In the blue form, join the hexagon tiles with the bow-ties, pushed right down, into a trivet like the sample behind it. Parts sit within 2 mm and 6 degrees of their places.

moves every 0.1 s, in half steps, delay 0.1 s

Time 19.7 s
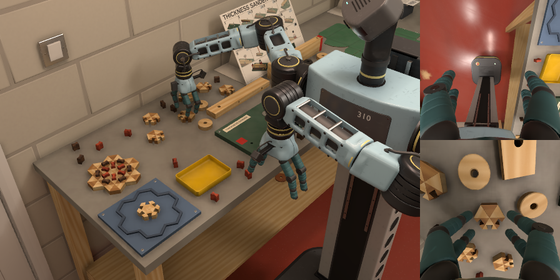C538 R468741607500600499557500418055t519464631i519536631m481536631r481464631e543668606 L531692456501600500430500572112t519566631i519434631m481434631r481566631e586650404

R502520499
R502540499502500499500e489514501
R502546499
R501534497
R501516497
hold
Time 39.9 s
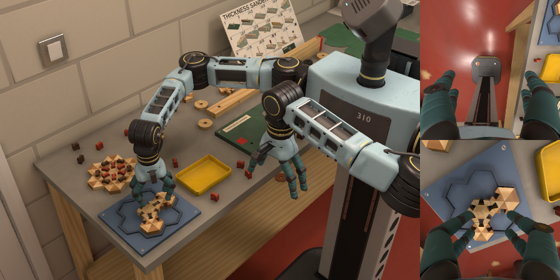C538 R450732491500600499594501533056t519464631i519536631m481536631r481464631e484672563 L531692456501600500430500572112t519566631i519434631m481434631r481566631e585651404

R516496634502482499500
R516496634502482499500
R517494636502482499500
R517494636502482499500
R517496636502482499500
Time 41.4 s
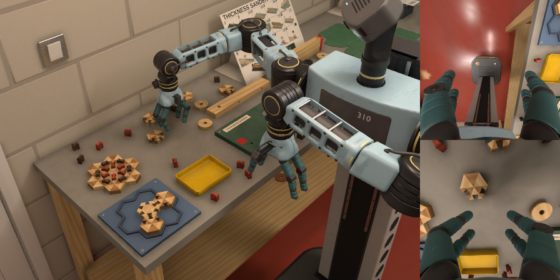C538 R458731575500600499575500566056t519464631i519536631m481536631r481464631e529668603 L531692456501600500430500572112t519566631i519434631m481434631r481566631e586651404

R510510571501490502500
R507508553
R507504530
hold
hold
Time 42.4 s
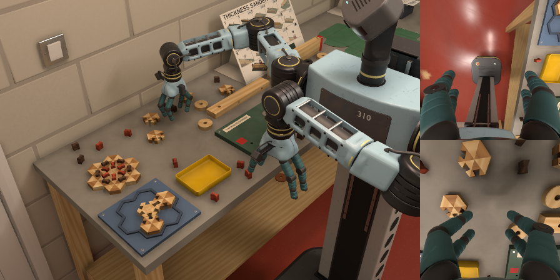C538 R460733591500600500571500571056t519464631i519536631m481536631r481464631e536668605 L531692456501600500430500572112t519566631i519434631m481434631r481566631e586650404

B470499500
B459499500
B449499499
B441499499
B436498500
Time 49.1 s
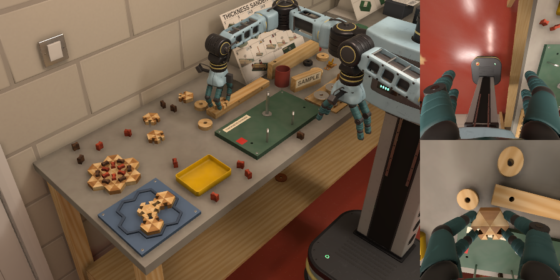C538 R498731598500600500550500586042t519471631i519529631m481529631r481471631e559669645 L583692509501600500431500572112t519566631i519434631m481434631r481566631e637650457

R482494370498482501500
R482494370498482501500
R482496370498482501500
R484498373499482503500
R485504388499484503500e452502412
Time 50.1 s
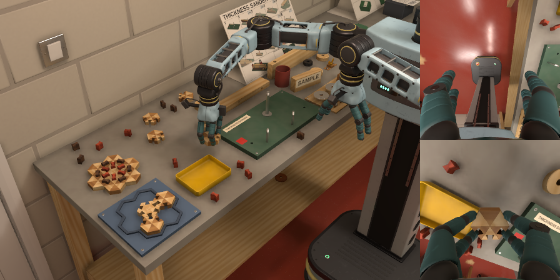C538 R490732549500600500529500596042t519471631i519529631m481529631r481471631e535671611 L583692509501600500431500572112t519566631i519434631m481434631r481566631e637650457

hold
hold
hold
B504500500
B511500500
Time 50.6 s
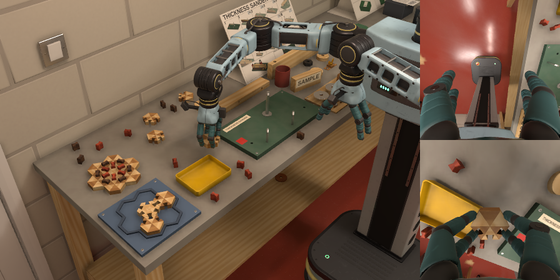C538 R490732549499600500528501596042t519471631i519529631m481529631r481471631e535671611 L583692509501600500431500572112t519566631i519434631m481434631r481566631e637650457

B519500500
B527500500
B534500500
B541500500
B546501501
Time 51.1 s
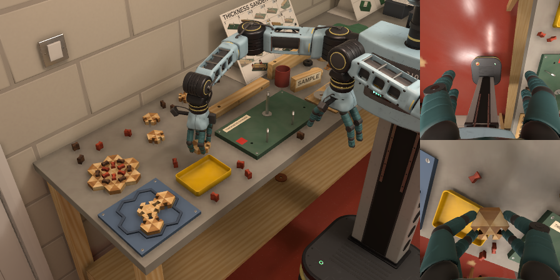C538 R479732538499600500528501596042t519471631i519529631m481529631r481471631e524671600 L572692499501600500431500572112t519566631i519434631m481434631r481566631e626651446

B551501501
B554500501
B557500500
B558501500
B558501500
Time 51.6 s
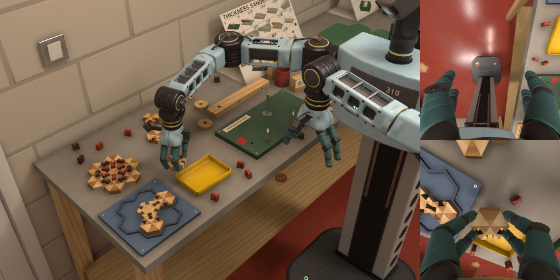C538 R461732520499600500528501596042t519471631i519529631m481529631r481471631e508671584 L554692481501600500431500572112t519566631i519434631m481434631r481566631e611650431

B557500501
B555500501
B552500501
B548501500
B542501500
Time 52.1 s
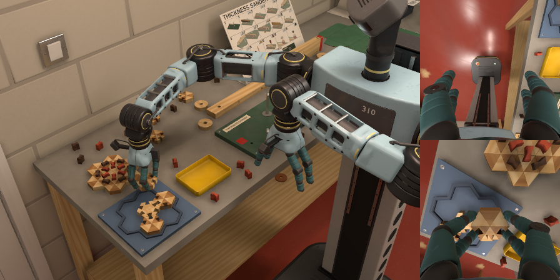C538 R440732500499600500528500596042t519471631i519529631m481529631r481471631e487671564 L534692461501600500430500572112t519566631i519434631m481434631r481566631e590650410

B536500500
B529500501
B522500501
B513500500
B506500500
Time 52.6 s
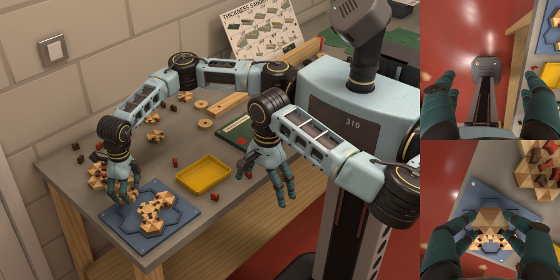C538 R429732488499600500527500596042t519471631i519529631m481529631r481471631e475671552 L523692449501600500430500572112t519566631i519434631m481434631r481566631e578650398

hold
hold
hold
hold
R504510498
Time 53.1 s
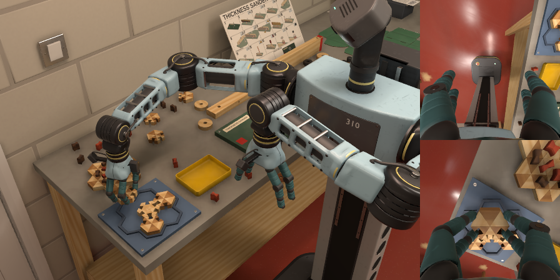C538 R429732488499600500528501596042t519471631i519529631m481529631r481471631e474671550 L523691449500600500430500572112t519566631i519434631m481434631r481566631e577650397

R506522499
R509532500502500499500
R507534501
R505530502
R504520500
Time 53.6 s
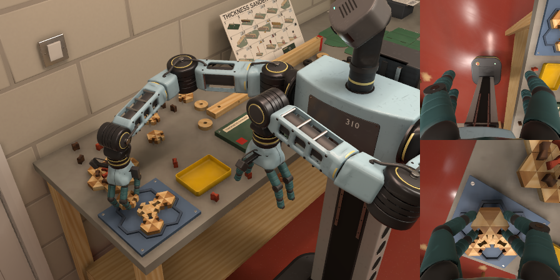C538 R429738488500600501528500596042t519471631i519529631m481529631r481471631e473672550 L523692449501600500430500572112t519566631i519434631m481434631r481566631e577650397

R504510500
hold
hold
hold
R504496503
R504496507
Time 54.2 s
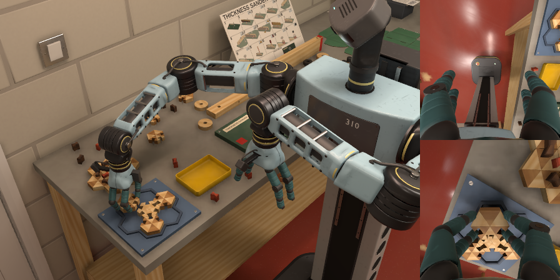C538 R430740488500600501528500596042t519471631i519529631m481529631r481471631e473673550 L523692449501600500430500572112t519566631i519434631m481434631r481566631e577650397

hold
R505502504
R504510503
R503518501
R504518500
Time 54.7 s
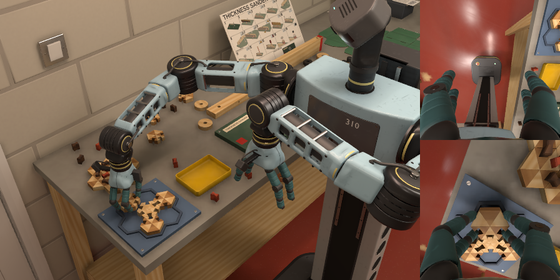C538 R430741489500600500527500596042t519471631i519529631m481529631r481471631e474673550 L523692449501600500430500572112t519566631i519434631m481434631r481566631e577650397

R504516500
R506512499
R504510500
hold
hold
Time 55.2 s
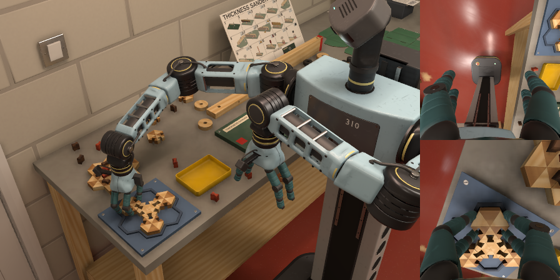C538 R430744489500600500528500596042t519471631i519529631m481529631r481471631e474674550 L523692449501600500430500572112t519566631i519434631m481434631r481566631e577650397

hold
Rt500504499i500494499m500494499r500506499
Rt500501500i500498500m500498500r500502500
Rt500499500i500501500m500501500r500499500
Rt500497500i500503500m500503500r500497500
Rt500495500i500505500m500505500r500495500
Rt500494500i500506500m500506500r500494500
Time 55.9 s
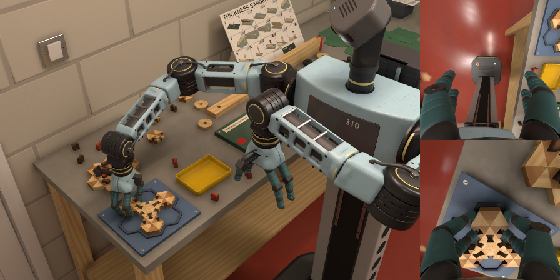C538 R430745489500600500528500596045t519469631i519531631m481531631r481469631e474674550 L523692449501600500430500572112t519566631i519434631m481434631r481566631e577650397

Ri500504500
Rt500498500
Rm500501500r500499500
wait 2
R503480501
R502462504500498500500
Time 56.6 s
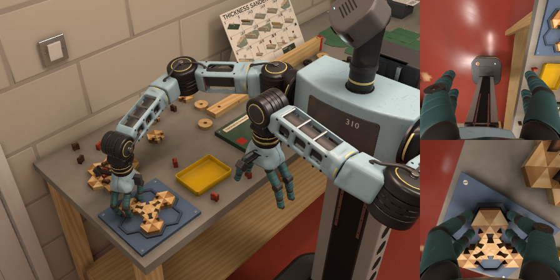C538 R430745489500600501528500596055t519464631i519536631m481536631r481464631e474674550 L523692449501600500430500572112t519566631i519434631m481434631r481566631e577650397

R500444525
R497440551500496500500
R495450586500496500500
R494466614500494500500
R495482629500494500500
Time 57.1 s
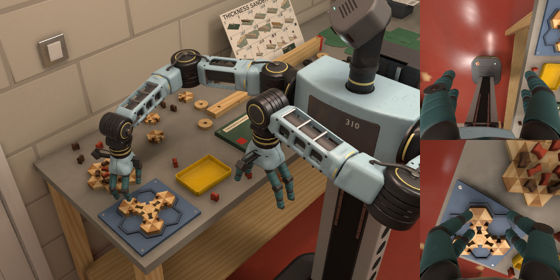C538 R429734498500600500525500597055t519464631i519536631m481536631r481464631e476672557 L523692449501600500430500572112t519566631i519434631m481434631r481566631e577650397

R498492634500492500500
R502498634500492500500
R505498635502492499500
R509498635502494499500
R512498636502494499500
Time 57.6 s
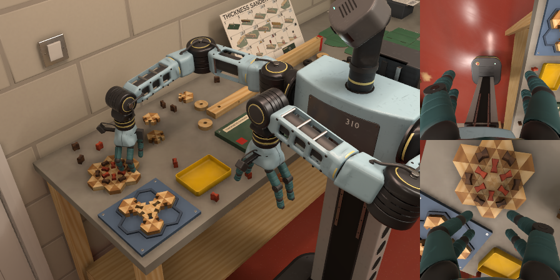C538 R429733527499600499520501598055t519464631i519536631m481536631r481464631e487670575 L523692449501600500430500572112t519566631i519434631m481434631r481566631e577650397

R516498634500494500500e558496555
R518498635500494500500e560498550
R522498633500494500500e560500546
R526498633502494499500e562500542
R530498631502494499500e559500535
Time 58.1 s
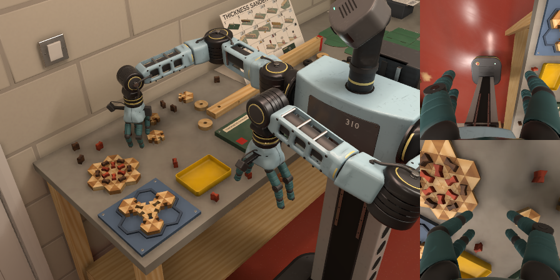C538 R432733556500600499515501599055t519464631i519536631m481536631r481464631e501669587 L523692449501600500430500572112t519566631i519434631m481434631r481566631e577651397

R534498631502492499500e559498530
R536498630e557498527
R541498630501494502500e553500524
R544498628501494502500
R546498627502494499500
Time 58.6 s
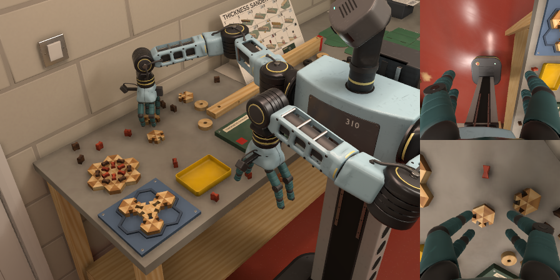C538 R440733588499600499510501600055t519464631i519536631m481536631r481464631e517669595 L523692449501600500430500572112t519566631i519434631m481434631r481566631e577651397

R549498625502492499500
R551498624e535502511
R558498623500494500500e537508510
R561498622500494500500
R565500620502492499500
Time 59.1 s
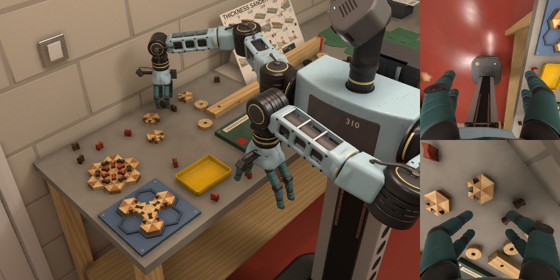C538 R450733612500600499505501600055t519464631i519536631m481536631r481464631e524669597 L522692449501600500430500572112t519566631i519434631m481434631r481566631e577651397

R565502617
R564508609503494501500
R560516597503494501500e510514502 Le496502502
R549526576
R538532555
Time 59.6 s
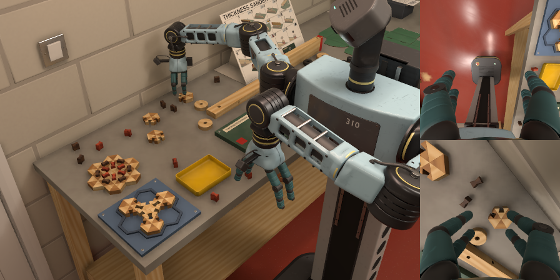C538 R464736637500600499500501600055t519464631i519536631m481536631r481464631e529671598 L523692449500600500430500572112t519566631i519434631m481434631r481566631e577651397

R523530531502498499500
R511524512
R504514503
hold
hold
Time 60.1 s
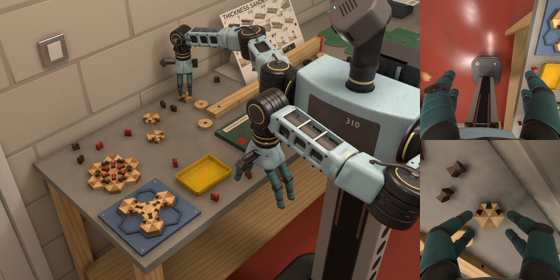C538 R466741641500600500499500600055t519464631i519536631m481536631r481464631e528673598 L523692449501600500430500572112t519566631i519434631m481434631r481566631e577651397

hold
R503520496
R503540496
R501546497501500502500
R502534499
R502518499
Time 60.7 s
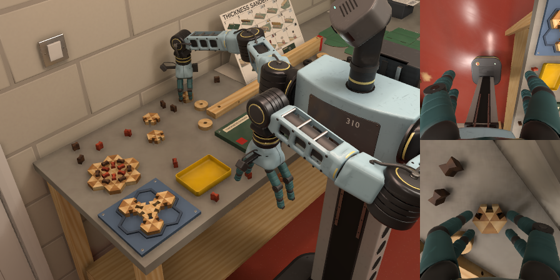C538 R466746641500600500499500600055t519464631i519536631m481536631r481464631e527675597 L523692449501600500430500572112t519566631i519434631m481434631r481566631e577651397

hold
hold
hold
hold
Rt500505500i500495500m500495500r500505500
hold
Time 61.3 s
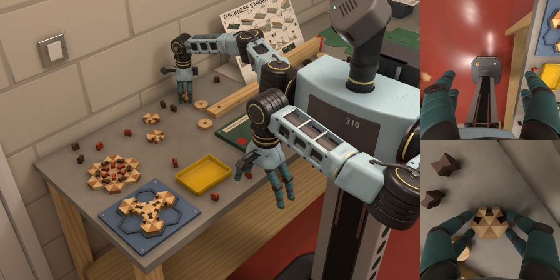C538 R466748641500600500499500600054t519465631i519535631m481535631r481465631e527676597 L523692449501600500430500572112t519566631i519434631m481434631r481566631e577651397

Rt500505500i500495500m500495500r500505500
Rt500505500i500495500m500495500r500505500
Rt500503500
Rt500505499i500491498m500491498r500509498
R502488499t500506499i500490498m500490498r500510498
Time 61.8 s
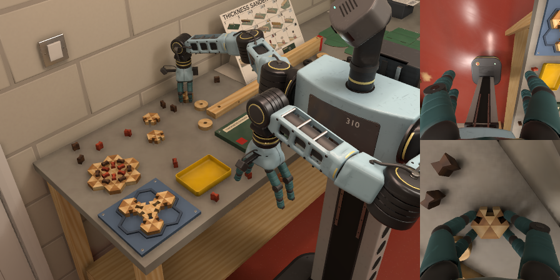C538 R466748641500600500499500600043t519470631i519530631m481531631r481470631e527676597 L523692449501600500430500572112t519566631i519434631m481434631r481566631e577651397

R502472499
R500448496
R497426486r500508499e509472504
R485422463499502503500e515474503 Le499496503
R468436429499504503500e513478504
